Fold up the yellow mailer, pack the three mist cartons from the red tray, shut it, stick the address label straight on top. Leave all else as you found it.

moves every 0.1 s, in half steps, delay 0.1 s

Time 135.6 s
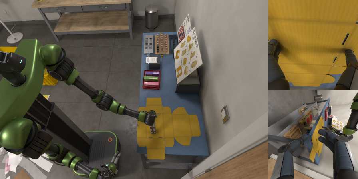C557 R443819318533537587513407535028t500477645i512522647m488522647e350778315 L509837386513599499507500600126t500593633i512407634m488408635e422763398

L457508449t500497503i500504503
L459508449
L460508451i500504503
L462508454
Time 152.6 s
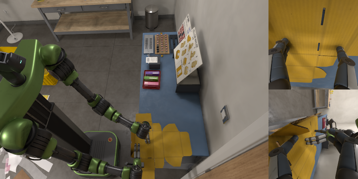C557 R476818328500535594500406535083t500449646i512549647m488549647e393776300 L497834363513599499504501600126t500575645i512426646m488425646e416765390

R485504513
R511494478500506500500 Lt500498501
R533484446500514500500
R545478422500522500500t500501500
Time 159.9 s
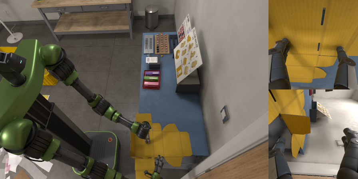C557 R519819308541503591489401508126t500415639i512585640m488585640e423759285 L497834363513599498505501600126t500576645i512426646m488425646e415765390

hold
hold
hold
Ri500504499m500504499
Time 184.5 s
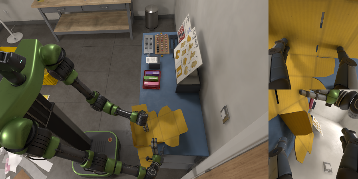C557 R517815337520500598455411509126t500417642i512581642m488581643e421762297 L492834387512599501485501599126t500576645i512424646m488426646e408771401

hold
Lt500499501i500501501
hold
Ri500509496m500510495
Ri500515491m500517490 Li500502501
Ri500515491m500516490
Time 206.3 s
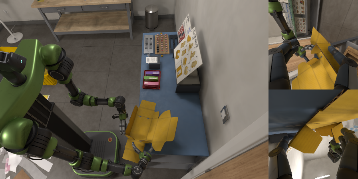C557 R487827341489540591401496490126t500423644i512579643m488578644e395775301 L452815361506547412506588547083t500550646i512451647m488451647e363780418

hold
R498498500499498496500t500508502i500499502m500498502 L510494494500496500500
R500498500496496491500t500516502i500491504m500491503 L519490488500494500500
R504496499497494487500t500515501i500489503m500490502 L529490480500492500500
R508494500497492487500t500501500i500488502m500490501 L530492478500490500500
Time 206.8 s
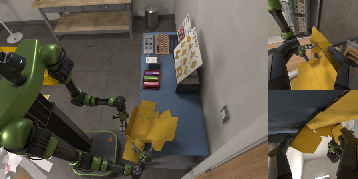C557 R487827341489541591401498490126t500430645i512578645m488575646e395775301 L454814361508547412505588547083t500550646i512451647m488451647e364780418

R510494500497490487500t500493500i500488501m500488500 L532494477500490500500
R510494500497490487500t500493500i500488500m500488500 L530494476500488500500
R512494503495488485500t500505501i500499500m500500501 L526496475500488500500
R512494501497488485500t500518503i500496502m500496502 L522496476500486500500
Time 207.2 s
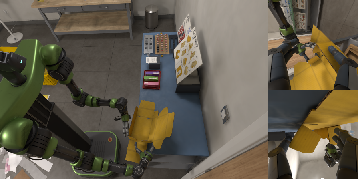C557 R489826340488543589401505485115t500428645i512561647m488560647e398775301 L459814357512547413502588548083t500551646i512451647m488451647e368780417

R512496501497488485500t500529503i500488503m500488503 L520498476500486500500
R512498501497488487500t500535501i500478503m500478502 L518498477499486498500
R515498499497488487500m500482501 L518498477499486498500
R514498501497488487500t500524495i500482497m500482497 L517498479499488498500
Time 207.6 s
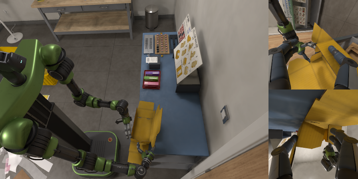C557 R492826340486546588403513478080t500452648i512550650m488549649e402773300 L463813353519547414497588548084t500551646i512451647m488451647e370780417

R514500501499488485500t500483497i500511496m500511496 L519498480500488498500
R512502501499490485500t500476497i500516497m500517496 L519498482500490498500
R508504500499492485500t500473497m500519498 L516498483500490498500t500497500
R506502499499494487500t500484497m500508499 L511500488t500497500
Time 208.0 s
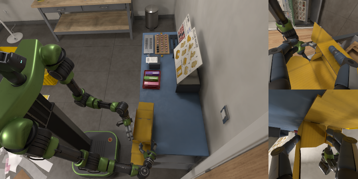C557 R495826340484548586406520471083t500449646i512548647m488549647e408770300 L466813349525547416494588547084t500552645i512451647m488451647e372780416

R502502499498496489500m500500501 L506500491498494500500
R500500500t500499500
Rt500503501
Rt500509503i500497500m500496500 L498498501500500498500
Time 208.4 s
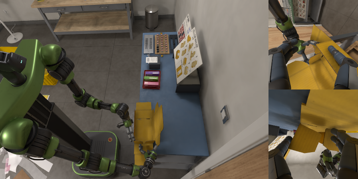C557 R496827340485550585409526469106t500432643i512555647m488556647e410769299 L468814348529547417492588547083t500550645i512451647m488451647e372780416

Rt500516504i500492501m500492501
Rt500521503i500488500m500489500
Rt500506501i500503500m500503500
hold
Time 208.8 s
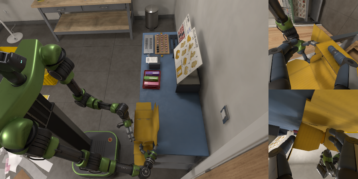C557 R496827340485550585409526469088t500444646i512548647m488549647e410769299 L468813348529547417493588547082t500550645i512451647m488451647e372780416

Rt500497499
hold
Lt500500501
hold
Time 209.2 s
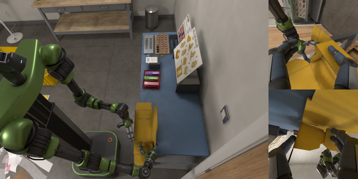C557 R496827340485550585409526469095t500442645i512554647m488555647e410769299 L468813348529547417493588547082t500550645i512451647m488451647e372780416

hold
R496500501500498498500
R494504501501498496500t500503501 Lt500499500
R491506502503500495500 Lt500499499
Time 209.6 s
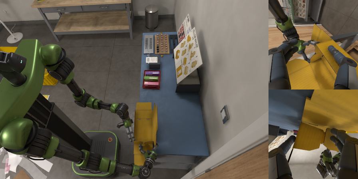C557 R496827340485550585409526469096t500442645i512555647m488555647e410769299 L468813348529547417493588547083t500551646i512451647m488451647e372780416

R491508502504500493500t500504501
R493508503504500493500i500501500
R496508501502498492500
R496510501502500492500t500504500
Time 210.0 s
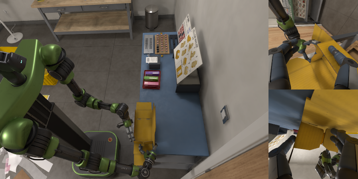C557 R495828340486549586410529469095t500443646i512554647m488555647e409769299 L468814348529547417493588547083t500551645i512451647m488451647e372780416

R496512501502500492500
Ri500502500
R498512501
hold
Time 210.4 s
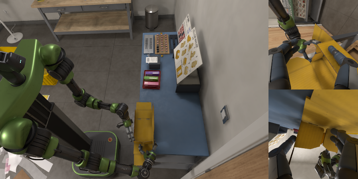C557 R495828340487548587410531470094t500443645i512554646m488555647e410769299 L468813348529547417493588547083t500550645i512451647m488451647e372780416

Ri500503501
hold
hold
Lt500500501
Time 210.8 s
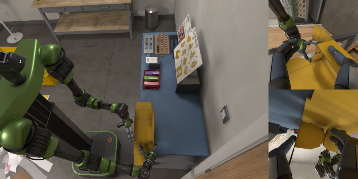C557 R495828340487548587410530470094t500444645i512555646m488555647e411769299 L468813348529547417493588547083t500550645i512451647m488451647e372780416

L494498501
Rt500503501 L478498505
L465498510
Ri500503500 L454498514
L456482514
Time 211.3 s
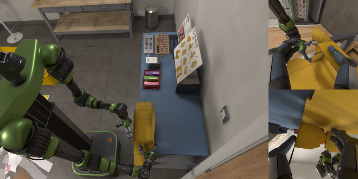C557 R495828340487547587410530470094t500444646i512555647m488555647e411769299 L465813349529547417493588547083t500550646i512451647m488451647e370780417

L463452516
L482430524500498502500
Rt500503500i500504500 L505426538499490506500t500500499
L530444554497480512500
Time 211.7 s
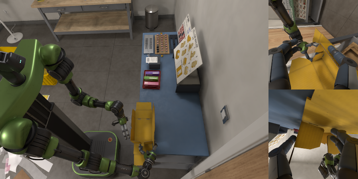C557 R495828340487547587410530470094t500444646i512555646m488555647e411769299 L459807351530547417493588547083t500550646i512451647m488451647e364780419

L556464569498470516500
L571480581497464520500
L580490587497460522500
L583494583497460520500
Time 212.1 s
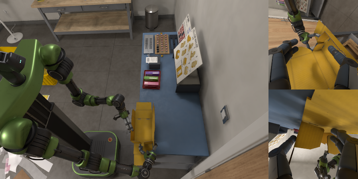C557 R495828340487547587410530470094t500444646i512555646m488555647e411769299 L466800362537549421479587544083t500550645i512451647m488451647e368780417

L583496575498462518500
L583500559499470514500
Ri500504501 L582504536
L581510515
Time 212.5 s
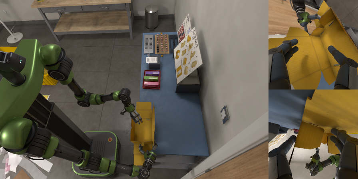C557 R495828340487548587410530470094t500444645i512555646m488555647e410769299 L481799375548552429461585536083t500550645i512451647m488451647e378780416

L582512503
L579512498
Ri500504500 L575512497
L568510498
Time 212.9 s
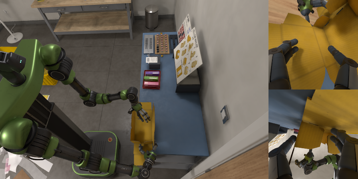C557 R495828340487548587410530470094t500444645i512555647m488555647e410769299 L494801377549553431458584534083t500550645i512451647m488451647e391778415

L562510498
L550508497
R493512503500498490500
L513502499
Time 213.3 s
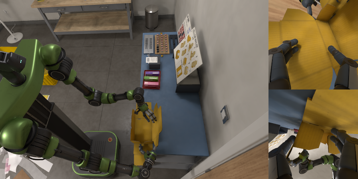C557 R496828340487548587409529470097t500442645i512556647m488555647e410769299 L505803377549553431459584534083t500550645i512451647m488451646e401775415

hold
Rt500506501i500503500 Lm500499500
Rt500507501
L498500500
Rt500508501 L475498500m500498500
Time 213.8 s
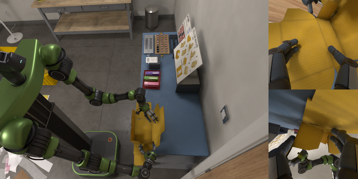C557 R496828340487547587409529470097t500441645i512556647m488555647e410769299 L507803377549553431459584535082t500550645i512451647m488451646e402775414

L450494504
Rt500508501i500502500 L434494511500504498500
Rt500508501 L435494522502512492500
L449498541502526484500
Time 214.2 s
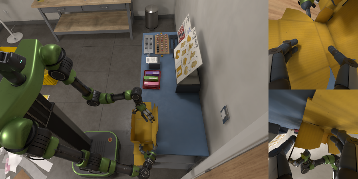C557 R496828340487547587409530470094t500444646i512556647m488555647e410769299 L499802378549552431460584535083t500550645i512451647m488450646e396777415

L467500562504540474500m500501500
Rt500504501i500503500 L478504577505550468500
L482504582506554465500
L482504584506556465500
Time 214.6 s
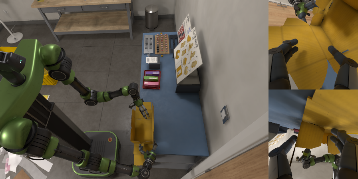C557 R495828340487548587410531469092t500446646i512555646m488555647e410769299 L493802388540548422481588544083t500550645i512451647m488450646e390778417

Rt500503500 L483504582506556465500
Rt500502500 L485504581506556465500
L489508580506556466500
Rt500501500 L505520575501558469500
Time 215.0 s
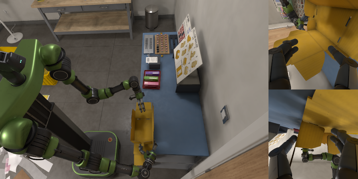C557 R495828340487547587410531470093t500446646i512555646m488555647e410769299 L490803401522544413514587547083t500550645i512451647m488450646e392778421

L524534573498560473500
L539546569493560476500
Rt500501500 L548550567493560478500
L549550553494550480500
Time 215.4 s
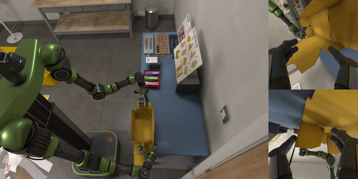C557 R495828340487548587410531470093t500445646i512555646m488555647e410769299 L493809413498540408542583535083t500550645i512451647m488450646e404774428

L552546533497540485500
L554544507500524492500
L555542486501512496500
Rt500501500 L541530483
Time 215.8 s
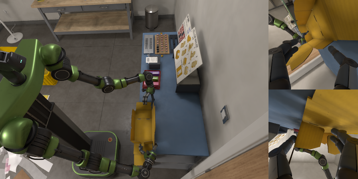C557 R495828340487548587410531470094t500444646i512555646m488555647e410769299 L502816419480538410555580522083t500550645i512451647m488450646e422762436

hold
Ri500503501
hold
L499500498
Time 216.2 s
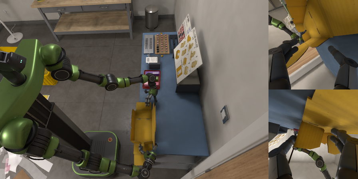C557 R495828340487548587410530470095t500443645i512555646m488555647e410769299 L506819417480539410556580522083t500550645i512451647m488450646e430757437

Ri500503501
hold
Rt500502500
Ri500503500 L500500498
L502500499
hold
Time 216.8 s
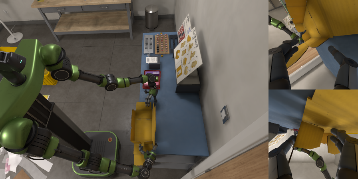C557 R495828340487548587410530469095t500443645i512555647m488555647e410769299 L506819417480539410556580522083t500550645i512451647m488450646e430757436

L500500498
hold
Rt500503501
hold
L497500487
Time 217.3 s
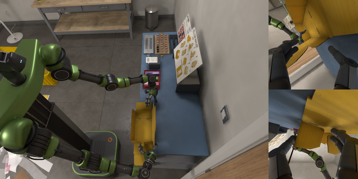C557 R495828340487548587410530469095t500443645i512555647m488555647e410769299 L506820417480539410556580522083t500550645i512451647m488450646e430757437

L495502462
Ri500503500 L489504442
L483504441
L474504455
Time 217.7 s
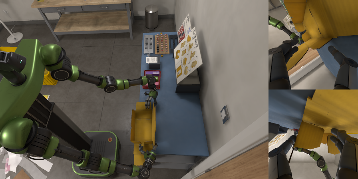C557 R496828340487548587410530470095t500444646i512555647m488555647e410769299 L506820411480539410556580522083t500550645i512451647m488450646e428759434

L465502475500498500500
L458502486
L455500489500496500500
L456498485498494500500
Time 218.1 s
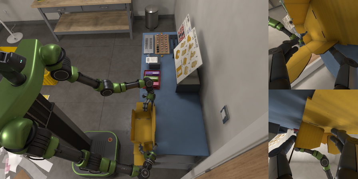C557 R495828340487548587410531470094t500444646i512555646m488555647e410769299 L500820406481539410556580523083t500551645i512451647m488450646e421765430

Rt500502500 L456498479498492500500t500500501
L458498469500492500500
L461498458500490502500
Ri500504500 L465498447500488502500
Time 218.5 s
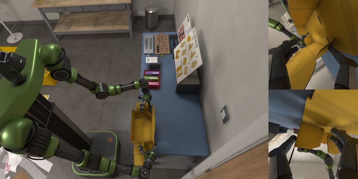C557 R495828340487548587410531469094t500444646i512555646m488555647e410769299 L493820403485540409555579526084t500551646i512451647m488450646e410771427

Rt500502500 L473498440498488501500t500499500
L482498436498486500500
L493500435498486500500
L507500436500486500500t500498500
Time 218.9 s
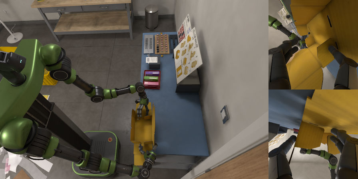C557 R495828340487548587410531469094t500444645i512555646m488555647e410769299 L489820393492539408553580529084t500551646i512451647m488450646e401775423

Rt500502500 L522502442
L534502451
L542502454
L538502462
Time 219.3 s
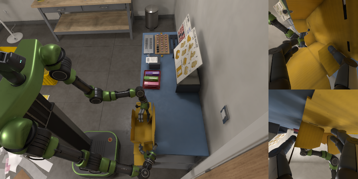C557 R495828340487548587410531469094t500444645i512555646m488555647e410769299 L493820384496539408551580532083t500550646i512451647m488450646e400775420

L524500475
L501498502
L474494539
L455490569t500501499
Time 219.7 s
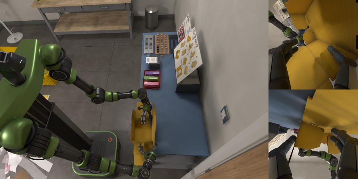C557 R496828340487547587410530470095t500443645i512555646m488555647e410769299 L496820381496539408551580532082t500549646i512451647m488450646e404774419

L444488587
Ri500504501 L446486598t500502500
L456482607t500501500
L467484595
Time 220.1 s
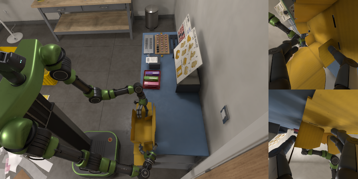C557 R495828340487548587410531470095t500443645i512555647m488555647e410769299 L488818395497539408551580532083t500551645i512451647m488450646e397776422

L483488564
Rt500503501
hold
Ri500504500
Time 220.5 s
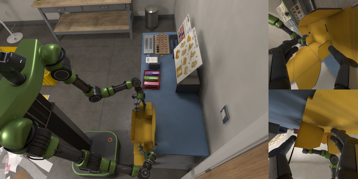C557 R496828340487548587410530469095t500444645i512555647m488555647e411769299 L485817406497539408551580532083t500551645i512451647m488450646e396776424

hold
L496500501t500496500i500502499m500504500
L477512527504502491500t500487500i500511499m500512500
Ri500504499 L452526556511502480500i500512500m500512500
L429536574515502471500t500488500i500512500m500512500
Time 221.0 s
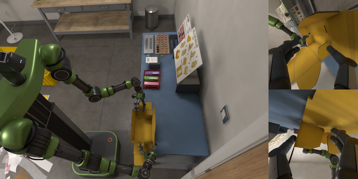C557 R496828340487547587410530470094t500444646i512555647m488555647e410769299 L483817408497540409553578533069t500543645i512457646m488457646e395777424

L418538569518502469500t500497500i500503500m500503500
Ri500504500 L412532543518502469500t500488498i500509499m500509499
L408526515516504469500t500499500i500501500m500501500
L419520485513504470500t500489498i500509499m500509499
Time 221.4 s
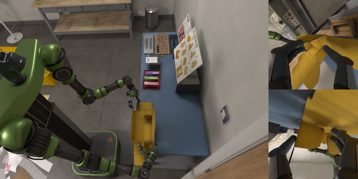C557 R495828340487548587410531470094t500444646i512555646m488555647e410769299 L470824418504549413566564539049t500532644i512466646m488467646e381779422

L439516463513506472500t500502501i500501500m500500501
L462516446510506476500
Rt500502500 L480514436508508477500i500498501
L504508450505508481500m500499500
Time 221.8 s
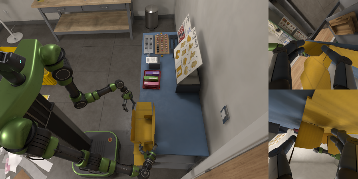C557 R495828340487547587410531470094t500444646i512555646m488555647e410769299 L460827412509554416577550541047t500532645i512469646m488468647e366780414

L524498469504506484500
L542494481504508484500
Ri500505501 L548494481507510481500
L552496473510516476500
